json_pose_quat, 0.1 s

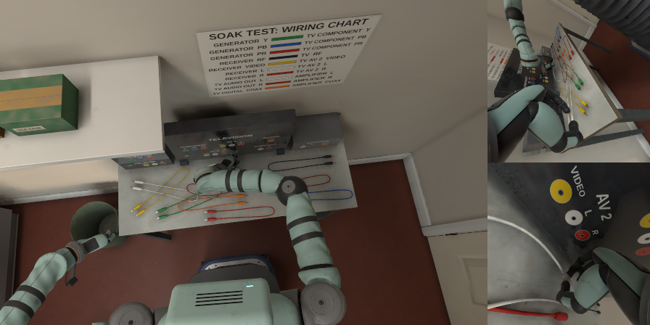R 544 -62 29, -13 -39 -91, 91 -42 5, 2, tips 15 29 90, 16 49 91, 6 37 54. L 343 397 123, 39 12 -91, -30 95 0, 9, tips 15 -24 91, 15 -55 91, 5 -36 62. Base. Camera 224 -50 1218, 28 -4 -96, -12 -99 0
{"right": {"position": [0.544, -0.062, 0.029], "rotation": [0.135, 0.827, 0.521, -0.163], "gripper": 0.002, "thumb": [0.015, 0.029, 0.090], "index": [0.016, 0.049, 0.091], "middle": [0.006, 0.037, 0.054]}, "left": {"position": [0.343, 0.397, 0.123], "rotation": [0.205, -0.148, 0.967, 0.030], "gripper": 0.009, "thumb": [0.015, -0.024, 0.091], "index": [0.015, -0.055, 0.091], "middle": [0.005, -0.036, 0.062]}, "base": [0.000, 0.000, 0.000]}

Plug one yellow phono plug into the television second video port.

{"right": {"position": [0.544, -0.073, 0.029], "rotation": [0.137, 0.799, 0.562, -0.164], "gripper": 0.000, "thumb": [0.015, 0.032, 0.089], "index": [0.016, 0.044, 0.089], "middle": [0.006, 0.037, 0.053]}, "left": {"index": [0.014, -0.055, 0.091], "middle": [0.005, -0.037, 0.063]}}
